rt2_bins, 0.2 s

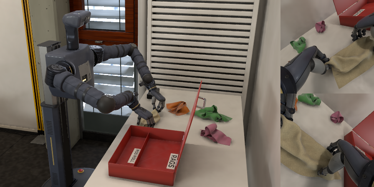R 487 48 818, 3 4 -100, 100 5 3, 63, tips 18 -6 124, 21 71 125, 4 71 125, -12 65 121, -28 66 109. L 498 224 842, -2 -26 -97, -97 24 -5, 0, tips 15 -37 124, 21 -51 126, 2 -47 125, -12 -46 122, -27 -49 109. Base. Camera 1031 -1624 1747, -31 87 -38, 94 33 0

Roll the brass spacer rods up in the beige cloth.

0 127 128 128 128 128 128 140 127 119 131 128 133 130 127 131 129 128 129 128 128 128 128 128 128 128 128 128 128 255 128 128 128 128 128 128 128 128 128 128 128 128 128 128 128 128 128 128
